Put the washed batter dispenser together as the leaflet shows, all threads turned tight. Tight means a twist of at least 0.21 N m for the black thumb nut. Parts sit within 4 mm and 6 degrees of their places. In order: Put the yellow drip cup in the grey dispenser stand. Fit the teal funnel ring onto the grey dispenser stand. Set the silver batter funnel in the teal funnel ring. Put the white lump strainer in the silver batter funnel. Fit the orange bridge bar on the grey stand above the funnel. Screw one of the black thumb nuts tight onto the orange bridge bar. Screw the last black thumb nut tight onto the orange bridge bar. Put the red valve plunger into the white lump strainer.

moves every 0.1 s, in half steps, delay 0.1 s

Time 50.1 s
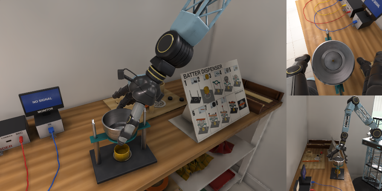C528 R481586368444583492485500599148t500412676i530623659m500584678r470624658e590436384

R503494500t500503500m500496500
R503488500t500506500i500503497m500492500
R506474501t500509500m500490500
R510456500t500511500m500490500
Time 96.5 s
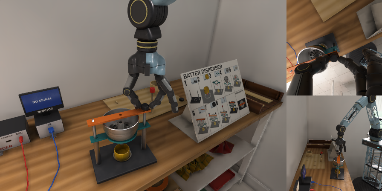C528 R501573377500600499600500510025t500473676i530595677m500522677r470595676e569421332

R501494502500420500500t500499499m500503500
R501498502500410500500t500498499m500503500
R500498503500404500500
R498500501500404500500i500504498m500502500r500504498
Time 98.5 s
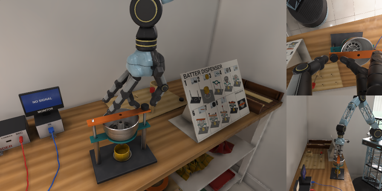C528 R500573376501600501413501452034t500470676i530617664m500528678r470625657e586426365

R500500500498400501500e523518548
R503500500500400500500i500505496
R503500500500402500500i500506495
R502500499500404500500i500505496
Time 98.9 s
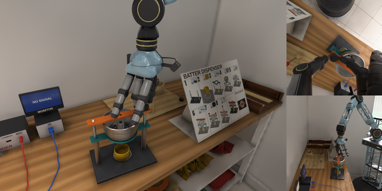C528 R501573376500600500460501408034t500470676i530617664m500528678r470625656e590428373

R500500500500404500500i500505496e520528550
R500500500499404498500i500505496
R501500502499404498500i500505496
R501500502500404500500
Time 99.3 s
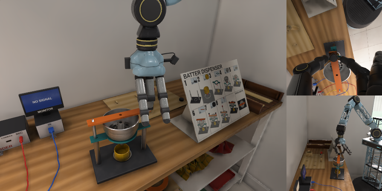C528 R501573376501600500531500405034t500470676i530622659m500528678r470625656e594434383

R500502500500404500500
R501506502500410500500
R501508502498420501500i500502498e515540546
R500508500500440500500e511534537
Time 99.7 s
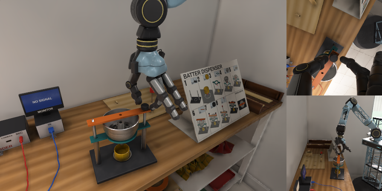C528 R501574376500600500588500452034t500470676i530623659m500528678r470625656e598443395

R500504500500470500500e503518518
R499500498500492500500i500503497
hold
R501500502
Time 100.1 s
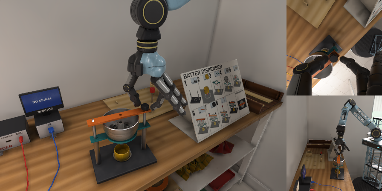C528 R501574376500600500594500465034t500470676i530623659m500528678r470625656e599445397

hold
Rt500501500i500502498m500499500
R500502500t500505500m500495500
Rt500508500m500492500
Rt500505500m500495500
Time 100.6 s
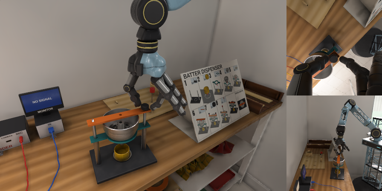C528 R501575377500600500594500465027t500473676i530622660m500524678r470625656e599445397

R502500499500504500500t500499500m500495500
R502500499500526500500t500503499m500496499r500499501
R500502497500556500500t500509497i500500499m500489496r500495505
R500500497500578500500t500514495i500496503m500483493r500493506
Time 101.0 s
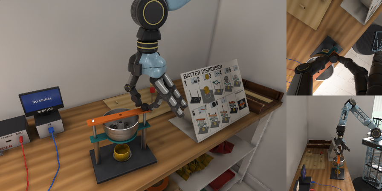C528 R501575377500600500584500446023t500474676i530621661m500520678r470624658e598443394

R499500498500590500500t500515495i500493505m500481493r500493506
R499500498500594500500i500494504r500492506e480468457
R499500498500596500500i500496502m500482493r500492506
R499500498500596500500r500492506
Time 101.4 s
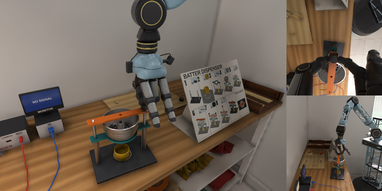C528 R501575376500600500531500405021t500475676i530607671m500520678r470614666e594436385

R499500498500596500500i500502499r500492505
R499500498500596500500r500492505e480476457
R499500498500598500500
R500500500502600499500i500502499r500494504
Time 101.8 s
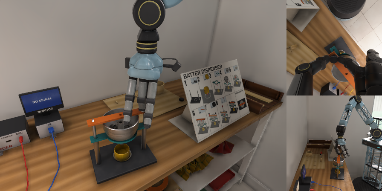C528 R501575376500600500460500408021t500475676i530607671m500520678r470605672e589430375

R500500500502600499500
R500500500500600500500
R500500500500600500500r500500499e482488463
R500500500502600499500
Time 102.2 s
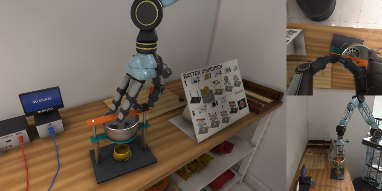C528 R500575376500600500412500452021t500476675i530608670m500520678r470601674e586427367

R501502502502600499500m500481492r500500499
R501500502500600500500r500496502
R501500502500600500500r500494503
R501502502502600499500
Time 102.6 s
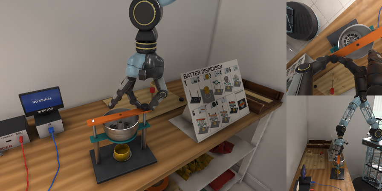C528 R500575377500600500406500534021t500476675i530608670m500521677r470598675e581424357

R503500500502600499500e483492468
R503500500500600500500
R504502502500598500500
R503502500502596499500
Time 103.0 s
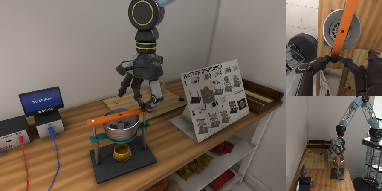C528 R500575377500600500446500584021t500476675i530608670m500521677r470596676e578422351

R503502500502596499500
R504502499500596500500
R504502499500596500500
R504502499500596497500e487500472
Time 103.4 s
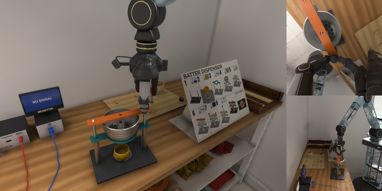C528 R500575377500600500515500599021t500476675i530608670m500521677r470596676e574421344

R504502499500596497500
R506502498502594499500
R506502498502594499500
R506502498500596500500
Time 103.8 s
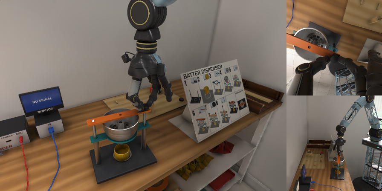C528 R500574377500600500581500558021t500476675i530608670m500520677r470596676e570421336

R505502496499592498500
R505502496500582497500
R505502496500558497500
R505502496502526499500
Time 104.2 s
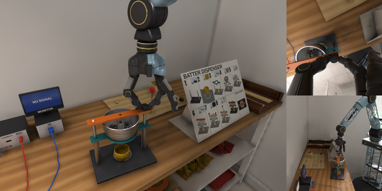C528 R501574377500600500600500507021t500476676i530608670m500520677r470596676e567422331

hold
hold
R503502498499498498500t500510496m500486495r500499500
R503500498t500503499m500495499
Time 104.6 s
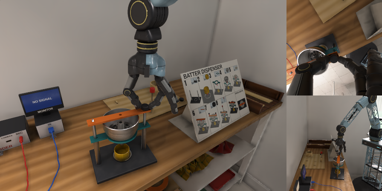C528 R501574377500600500600500500021t500475676i530608670m500520677r470595676e567422329

R503496498t500499500m500501500r500501500
R503492498499494498500r500501500
R503492498500468500500
R502494499500440500500t500500499m500501500
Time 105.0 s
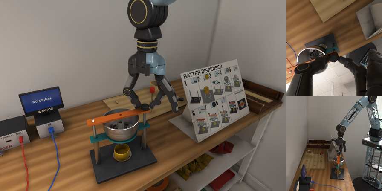C528 R501573377500600500600500509025t500473676i530608670m500521677r470596676e568421330

R500496500500418500500t500498500m500503500e518496531
R501498502500408500500t500497500m500504500
R500498503498404501500t500497500i500504497m500504500r500507497
R500500500498404501500t500498500i500509493m500504500r500517491
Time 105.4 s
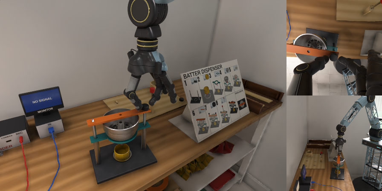C528 R501573377500600500573499568031t500471676i530609670m500525677r470597676e572421336

R498500501500404500500i500509493r500521487
R498500501500404500500i500511491r500516488
R500500500498404501500i500509493m500501501r500510492
R500500500498404501500i500507494r500509492e518502537
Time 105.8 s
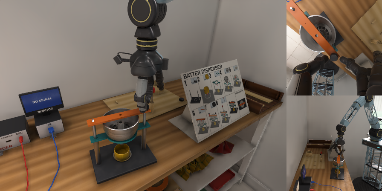C528 R501573377500600500510500599034t500470676i530621660m500527678r470616665e575421342

R500500500500404500500r500508493
R497500500500406500500r500508493
R499498498499406498500r500503497
R500498500497404500500r500505496
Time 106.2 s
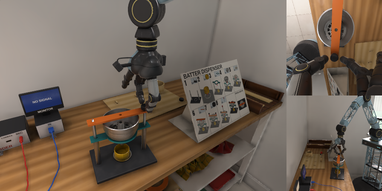C528 R501573377501600501443500582035t500470676i530624657m500528678r470622659e578421349

R500500500498404501500r500502498e520506540
R499500498498404501500
R499500498500404500500
R500500500500404500500
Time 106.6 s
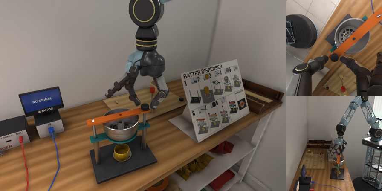C528 R500573377500600500403500523035t500470676i530624657m500528678r470624657e582423357

R500500500500406500500
R500498500500406500500
R500500500499404498500e521516544
R502500499499400498500
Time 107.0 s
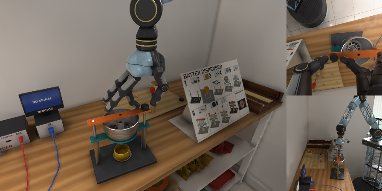C528 R500573376501600501411501454035t500470676i530624657m500528678r470624657e585425364

R501500502498400501500
R500500497498400501500
R502500499500402500500
R501500502499402498500e520524550
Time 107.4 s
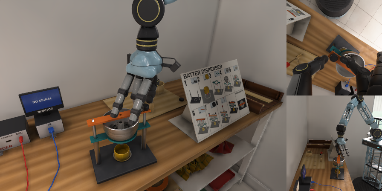C528 R501573376500600501467501406035t500470676i530624657m500528678r470624657e590429373

R500500500499404498500
R501500502500404500500
R502500499500404500500
R502500499498404501500e521534552
